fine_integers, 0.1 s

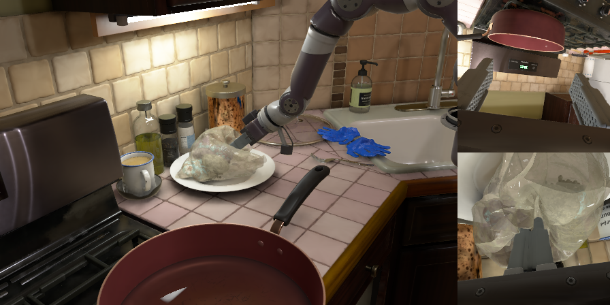R 119 -739 88, 15 -73 -67, 98 19 1, 1. L 398 -19 230, 44 -78 -44, 88 48 2, 94. Camera 943 -63 542, -70 -59 -40, -64 77 -3
11856,-73855,8832,15314,18543,-6703,150,39842,-1948,23005,10800,17896,-6459,9400

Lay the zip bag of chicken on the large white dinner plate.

11893,-73649,8617,15329,18604,-6662,0,39862,-1953,23001,10792,17889,-6465,9400
